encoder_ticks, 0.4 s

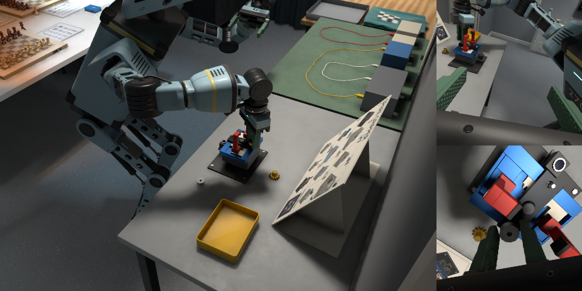R joints -26 126 62 86 -72 90 -7, 555 -394 107, 0 1 -100, -56 83 0, 29. L joints 91 23 -20 102 -62 86 -30, 462 67 261, -27 -94 -21, -96 27 4, 110. Torso joints 325. Base. Camera 610 -1293 870, -13 74 -66, 98 18 0
1754,3476,2749,3024,1230,3067,1968,29,3078,2311,1818,3205,1343,3021,1707,110,325,0,0,2048

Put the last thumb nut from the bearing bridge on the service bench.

1774,3482,2718,3025,1243,3052,2557,29,3077,2311,1818,3205,1343,3021,1706,110,325,0,0,2048
